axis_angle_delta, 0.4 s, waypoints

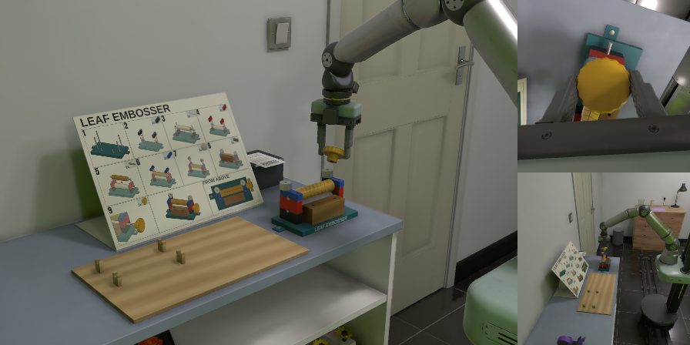R 641 -55 150, 0 0 -100, -93 -36 0, 54. Base. Camera -313 1024 576, 71 -63 -32, -66 -75 0

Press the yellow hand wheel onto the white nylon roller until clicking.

position: 0.0 0.1 0.0; rotation: -0.99 0.03 0.10 0.1; gripper: 4.4
base: 0.0 -2.5 0.0
